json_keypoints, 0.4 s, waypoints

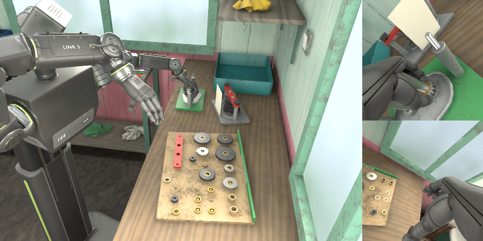R 424 8 416, 0 0 -100, 100 0 0, 81, tips 13 -10 103, 18 89 104, 3 90 105, -11 90 102, -24 88 86. L 226 725 48, 0 0 -100, -94 -33 0, 24, tips 10 -21 104, 19 -58 105, 4 -57 105, -8 -36 47, -18 -35 43. Base. Camera 836 -567 883, -38 73 -57, 89 46 0
{"right": {"points": [424.7, 8.0, 536.3, 374.1, 7.8, 416.5, 474.7, 7.7, 416.2], "thumb": [12.5, -10.4, 103.3], "index": [17.8, 89.0, 104.3], "middle": [3.3, 89.6, 105.3], "ring": [-10.6, 89.9, 102.2], "little": [-23.7, 87.8, 85.8]}, "left": {"points": [225.5, 725.4, 168.0, 204.7, 717.7, 48.0, 246.4, 732.4, 48.0], "thumb": [10.5, -21.0, 104.1], "index": [18.9, -58.4, 105.3], "middle": [4.4, -57.4, 104.6], "ring": [-8.1, -35.9, 47.0], "little": [-18.3, -35.2, 43.0]}, "base": [0.0, 0.0, 0.000]}

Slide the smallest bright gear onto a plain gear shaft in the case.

{"right": {"points": [424.6, 7.9, 536.3, 374.1, 7.7, 416.4, 474.7, 7.6, 416.2]}, "left": {"points": [225.5, 725.9, 166.4, 211.9, 720.9, 46.4, 239.1, 730.4, 46.4], "thumb": [14.5, -45.0, 96.2], "index": [17.9, -45.4, 101.3], "middle": [5.4, -47.4, 101.6], "ring": [-8.2, -36.0, 46.8], "little": [-17.9, -34.5, 43.6]}, "base": [0.1, 0.0, 0.000]}
